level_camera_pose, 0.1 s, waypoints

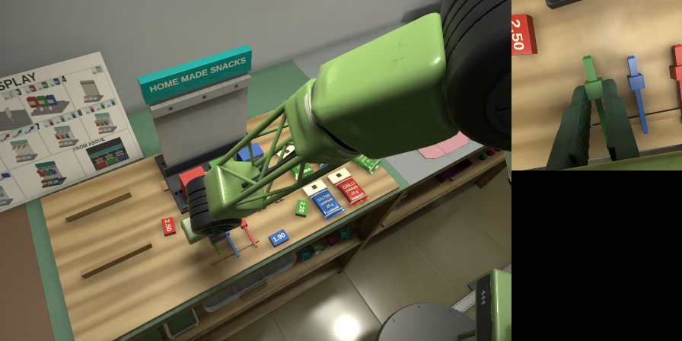R -79 749 342, -13 96 23, 87 0 49, 15. Base. Camera 806, 4 82 57, 100 -5 0
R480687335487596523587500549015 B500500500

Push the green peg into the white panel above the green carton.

R481673348487597523587500550000
